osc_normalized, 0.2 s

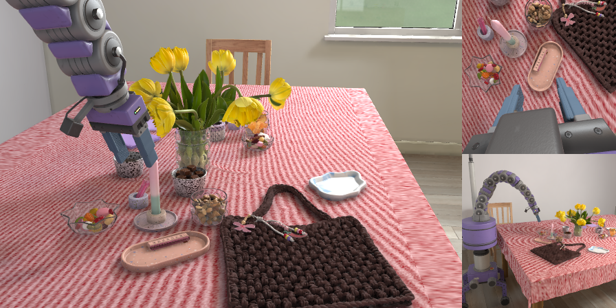R 581 -205 223, 37 -12 -92, -20 -98 5, 55. Base. Camera -181 -592 534, 91 24 -34, 26 -97 0

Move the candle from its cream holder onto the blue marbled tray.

[0.255, 0.154, -0.115, 0.045, -0.068, -0.034, -0.17, 0.000, 0.000, 0.000]
